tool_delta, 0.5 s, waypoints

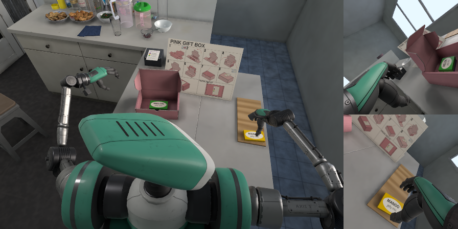R 421 777 590, 0 100 1, 9 -1 100, 76, tips 15 1 125, 21 92 125, 4 92 125, -12 92 121, -27 90 109. L -294 711 812, 38 84 38, -60 54 -59, 65, tips 15 -7 124, 21 -87 125, 4 -87 125, -13 -88 122, -27 -88 110. Base. Camera 1672, 2 76 64, 100 -2 0

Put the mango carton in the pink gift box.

R488497516500500500501t500500500i500499500m500499500r500499500l499504498 L499500501500500500501t500501500i500499500m500500500r500500500l500498499 B500500500
